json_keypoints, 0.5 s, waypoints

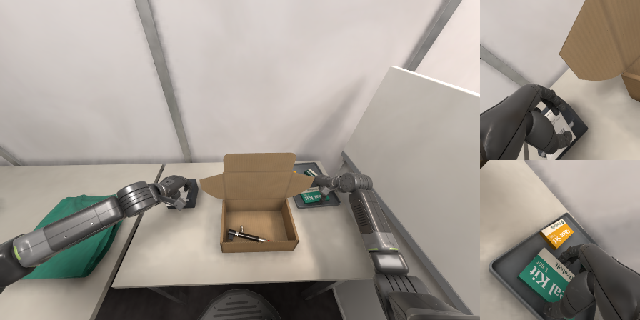R 495 -389 20, 0 0 -100, 97 24 0, 73, tips 15 3 124, 23 93 126, 6 90 125, -10 40 66, -22 39 59. L 457 179 121, 17 -6 -98, -94 30 -18, 36, tips 15 -21 124, 24 -72 126, 6 -73 125, -10 -41 66, -21 -40 59. Base. Camera 79 -7 644, 73 -6 -68, -8 -100 0
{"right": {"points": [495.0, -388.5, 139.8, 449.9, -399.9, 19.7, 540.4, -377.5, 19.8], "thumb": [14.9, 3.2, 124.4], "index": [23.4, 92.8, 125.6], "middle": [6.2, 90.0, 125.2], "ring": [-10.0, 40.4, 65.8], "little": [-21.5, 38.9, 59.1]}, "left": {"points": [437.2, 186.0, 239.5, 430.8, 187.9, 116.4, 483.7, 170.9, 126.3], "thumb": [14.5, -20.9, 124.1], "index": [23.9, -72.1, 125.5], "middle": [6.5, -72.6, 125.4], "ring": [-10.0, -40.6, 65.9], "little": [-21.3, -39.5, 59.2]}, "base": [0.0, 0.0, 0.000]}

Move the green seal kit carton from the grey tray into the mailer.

{"right": {"points": [478.4, -387.6, 187.4, 442.5, -396.0, 67.0, 516.3, -377.8, 67.7], "thumb": [15.2, 15.5, 124.4], "index": [23.5, 85.6, 125.4], "middle": [6.2, 82.1, 124.1], "ring": [-9.9, 40.4, 61.6], "little": [-21.0, 39.7, 54.5]}, "left": {"points": [437.6, 186.0, 239.4, 430.9, 187.8, 116.2, 484.1, 170.8, 126.2], "thumb": [14.6, -21.0, 124.2], "index": [23.9, -71.8, 125.5], "middle": [6.3, -72.9, 124.9], "ring": [-10.1, -40.6, 66.0], "little": [-20.9, -39.6, 59.2]}}
